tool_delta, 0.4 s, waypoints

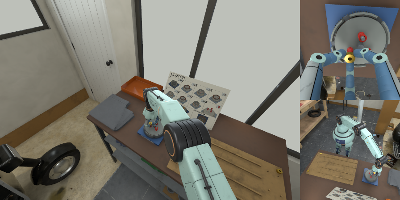R 3 689 491, -1 100 0, 48 0 -88, 19, tips 0 -18 146, 16 8 146, -15 9 147. Base. Camera 776, 0 70 72, 100 0 0

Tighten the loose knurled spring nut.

R500500500500500500509t500496500i504503500m495502500 B500500500
